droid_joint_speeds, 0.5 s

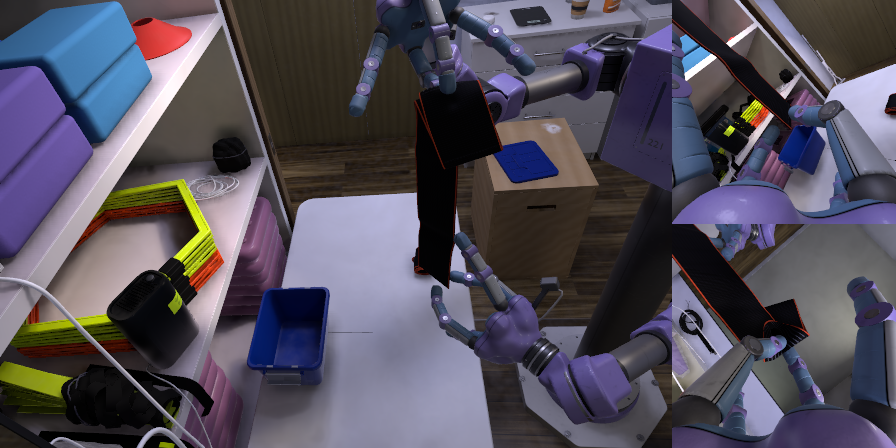R joints 89 9 67 125 -143 31, 681 -119 827, 30 83 -46, 16 44 89, 1, tips 0 -9 180, 116 0 177, -2 12 181, -126 0 173. L joints 39 -7 73 113 -99 53, 702 -76 441, 9 -100 3, -100 -9 0, 27, tips 0 23 179, 146 0 157, 0 -23 179, -146 0 157. Camera 1078 303 1140, -30 -66 -69, -83 54 -15

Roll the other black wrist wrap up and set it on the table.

[0.00, 0.00, 0.00, 0.00, 0.00, 0.00, 1.00, 0.000, 0.000, 0.000, 0.000, 0.000, 0.000, 0.000, 0.000, 0.000, 0.000, 0.000, 0.000, -0.03, 0.00, -0.04, 0.09, 0.06, -0.10, 0.86, 0.000, 0.000, 0.000, 0.000, 0.000, 0.000, 0.000, 0.000, 0.000, 0.000, 0.000, 0.000]
